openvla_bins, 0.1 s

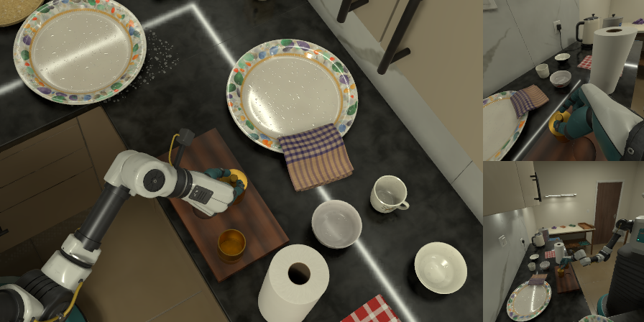R -18 40 1391, 37 -20 91, 78 60 -19, 11, tips 17 27 125, 16 61 126, 6 45 63, -10 43 56, -22 42 51. Camera 1404, 6 -41 -91

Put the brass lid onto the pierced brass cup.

126 131 118 128 129 128 100 128 124 128 128 132 128 128 127 130 128 127 129 128 128 130
